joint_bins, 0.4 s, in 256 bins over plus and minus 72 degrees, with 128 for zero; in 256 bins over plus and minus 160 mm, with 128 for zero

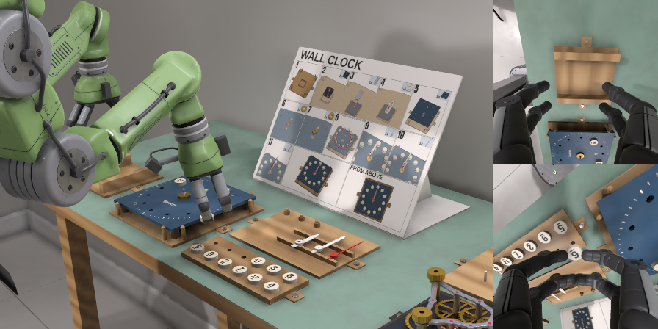R joints -20 -21 28 98 130 121 97, 403 -119 56, 17 -10 -98, 50 87 -1, 17, tips 19 -17 131, 18 16 131, -18 6 127, -18 -6 127. L joints 17 4 4 107 115 153 -82, 426 305 94, 0 0 -100, 100 0 0, 80, tips 18 48 147, 18 -48 147, -18 -48 146, -18 48 146. Torso joints 820. Base. Camera -297 -1075 588, 59 73 -35, 76 -64 -6

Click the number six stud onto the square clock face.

101 141 125 118 122 134 150 5 128 129 127 128 126 127 128 127 127 128 130 127 128 128 128 128 128 128 128 162 128 128 128 128 128 128 128 128 128 128 128 128 128 128 128 128
